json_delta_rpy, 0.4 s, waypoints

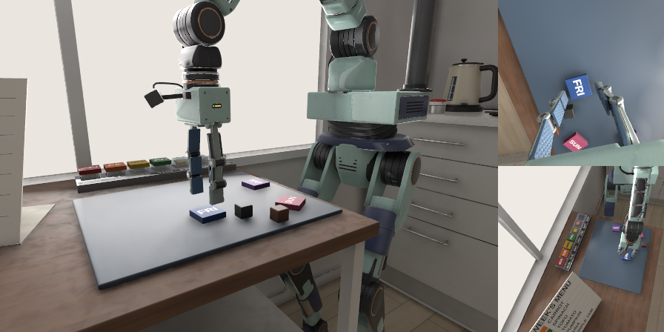R 559 17 65, -1 -1 -100, -8 -100 1, 61. Base. Camera 868 475 235, -66 -72 -23, -74 68 0

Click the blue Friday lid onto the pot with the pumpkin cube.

{"arm": {"position": {"x": 1.7, "y": 4.7, "z": -2.0}, "rotation": {"roll": 0.5, "pitch": -0.2, "yaw": 0.1}}, "base": {"forward": -0.1, "left": -0.1, "turn_left": 0.0}}
